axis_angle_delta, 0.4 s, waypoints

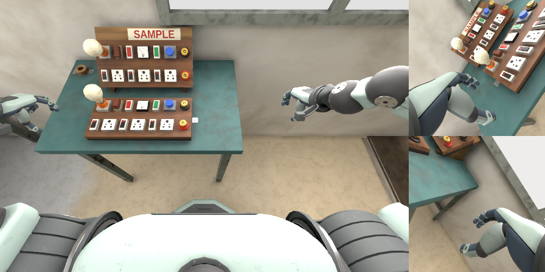R 448 -276 102, 0 0 -100, 98 17 -1, 49, tips 12 8 104, 20 70 105, 5 70 105, -8 34 55. L 394 465 136, 0 0 -100, -98 18 0, 63, tips 13 -2 104, 20 -77 105, 5 -77 105, -8 -33 56. Base. Head 0 63. Camera 116 1 572, 45 0 -89, 0 -100 0

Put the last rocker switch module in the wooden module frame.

right position: 0.0 0.0 0.0; gripper: 4.9; thumb: 0.0 0.0 0.0; index: 0.0 0.0 0.0; middle: 0.0 0.0 0.0; ring: 0.0 0.0 0.0
left position: -0.2 0.9 -0.4; rotation: -0.09 -0.12 -0.99 0.4; gripper: 6.3; thumb: 0.0 0.0 0.0; index: 0.0 0.0 0.0; middle: 0.0 0.0 0.0; ring: 0.0 0.0 0.0
base: 0.0 0.0 0.0
